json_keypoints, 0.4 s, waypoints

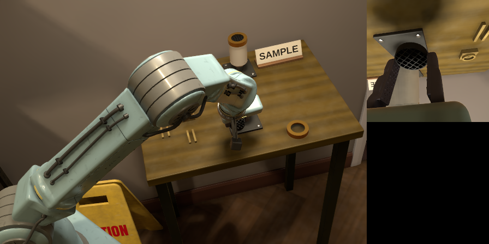R 598 -99 74, 24 30 -92, -81 58 -2, 41. Camera -33 -602 922, 48 51 -71, 63 -77 -13
{"arm": {"points": [569.7, -134.5, 185.4, 623.3, -116.7, 75.1, 573.3, -81.0, 73.7]}}

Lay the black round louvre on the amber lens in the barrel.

{"arm": {"points": [595.3, -129.1, 265.5, 632.6, -108.5, 149.8, 577.6, -93.4, 148.8]}}
